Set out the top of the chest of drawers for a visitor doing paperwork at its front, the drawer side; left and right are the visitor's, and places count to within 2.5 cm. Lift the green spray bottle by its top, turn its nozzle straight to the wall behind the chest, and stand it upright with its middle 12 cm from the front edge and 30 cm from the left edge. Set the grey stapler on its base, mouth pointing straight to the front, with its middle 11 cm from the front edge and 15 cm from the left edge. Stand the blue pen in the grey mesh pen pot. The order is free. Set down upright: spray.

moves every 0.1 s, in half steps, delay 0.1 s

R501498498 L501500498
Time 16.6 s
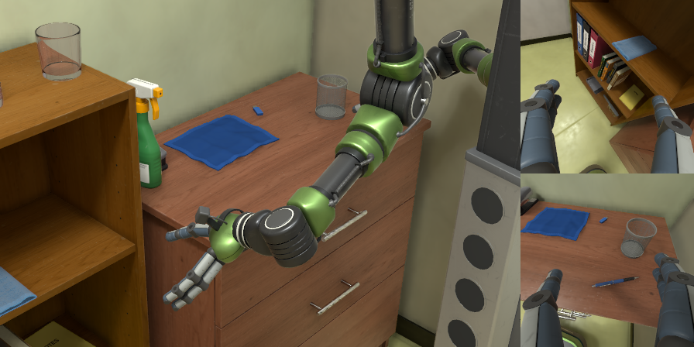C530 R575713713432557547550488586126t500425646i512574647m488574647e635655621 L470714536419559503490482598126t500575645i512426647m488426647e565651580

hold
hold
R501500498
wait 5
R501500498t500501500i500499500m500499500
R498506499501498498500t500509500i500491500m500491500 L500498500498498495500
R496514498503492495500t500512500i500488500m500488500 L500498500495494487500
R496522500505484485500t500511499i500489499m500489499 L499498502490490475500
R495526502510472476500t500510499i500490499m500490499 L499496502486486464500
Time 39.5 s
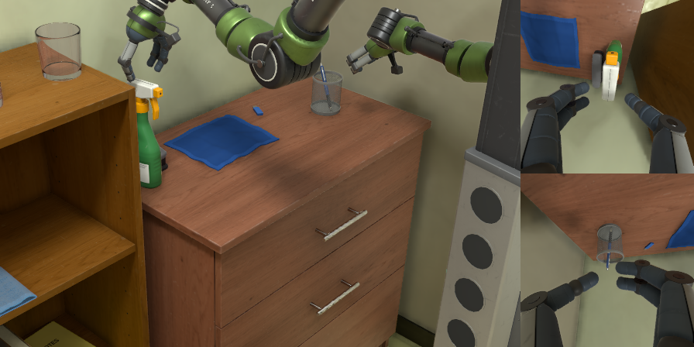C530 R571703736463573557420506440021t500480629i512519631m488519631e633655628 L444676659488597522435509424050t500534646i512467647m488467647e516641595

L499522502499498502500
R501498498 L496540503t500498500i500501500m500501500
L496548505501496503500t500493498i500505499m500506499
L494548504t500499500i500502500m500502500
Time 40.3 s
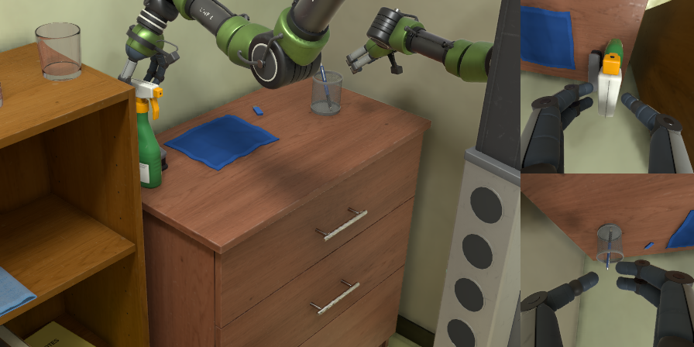C530 R571703736463573557420506440021t500480629i512519631m488519631e633655628 L442687661486597522437508423039t500529646i512472647m488472647e516641595

hold
L501500498
Lt500496500i500504500m500504500
Lt500495500i500505500m500505500
Lt500495500i500505500m500505500
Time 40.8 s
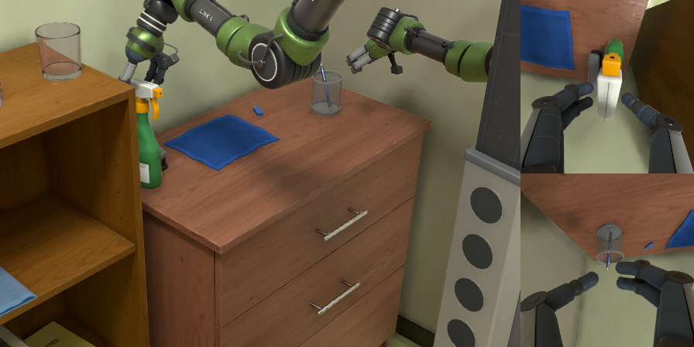C530 R571703736463573557420506440021t500480629i512519631m488519631e633655628 L442688661486597522437508423036t500527646i512474647m488474647e516641596

Lt500495500i500505500m500505500
Lt500495500i500505500m500505500
Lt500495500i500505500m500505500
Lt500495500i500505500m500505500
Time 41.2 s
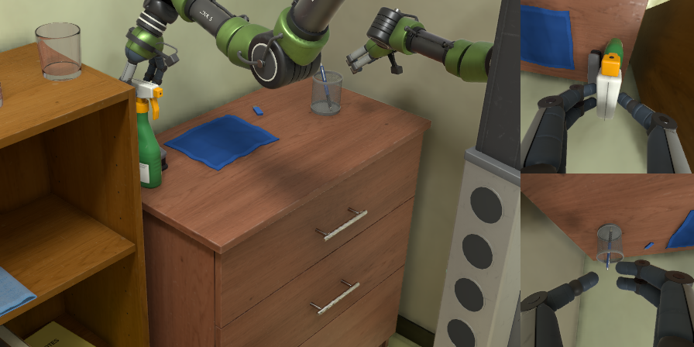C530 R571703736463573557420506440021t500480629i512519631m488519631e633655628 L442688661486597522437508423024t500521646i512480647m488480647e516641596

Lt500500499i500505500m500505500
Lt500495498i500504499m500504499
Lt500484494i500511496m500511496
Lt500474488i500517492m500518492
Lt500473486i500520491m500520491
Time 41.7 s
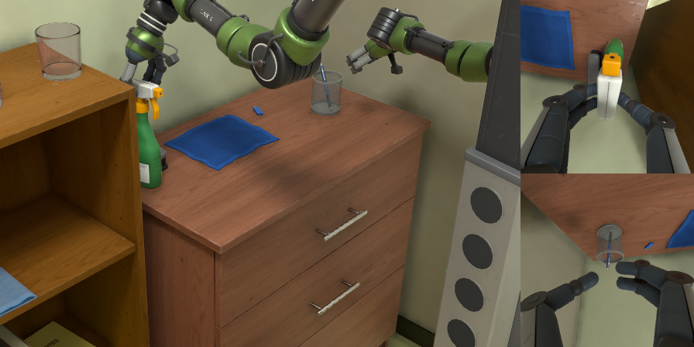C530 R571703736463573557420506440021t500480629i512519631m488519631e633655628 L442688661486597522437508423018t500518645i512483646m488483647e516641596

Lt500473487m500521491
L503494499i500521491
L503488499t500474488
L503474499
L501460498
L501454498
